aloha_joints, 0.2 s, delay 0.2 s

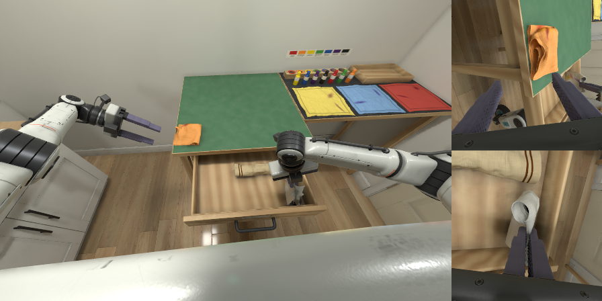R joints 51 48 -77 120 52 -108 69, 346 -282 789, -1 -38 -93, -2 -93 38, 5. L joints 69 23 -50 8 106 -96 -24, 587 251 846, -2 -80 -61, -1 -61 80, 85. Torso joints 362. Base. Head -6 54. Camera 142 -7 1321, 58 -6 -81, -10 -100 0
[1.201, 0.409, -0.876, 0.131, 1.847, -1.667, -0.419, 0.66, 0.897, 0.840, -1.350, 2.086, 0.915, -1.893, 1.212, 0.04, 0.362, 0.000, 0.000, 0.000, -0.098, 0.949]

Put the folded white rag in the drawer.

[1.200, 0.409, -0.876, 0.131, 1.848, -1.667, -0.420, 0.66, 0.951, 0.691, -1.491, 1.995, 0.882, -1.964, 1.318, 0.05, 0.362, 0.000, 0.000, 0.000, -0.101, 0.949]
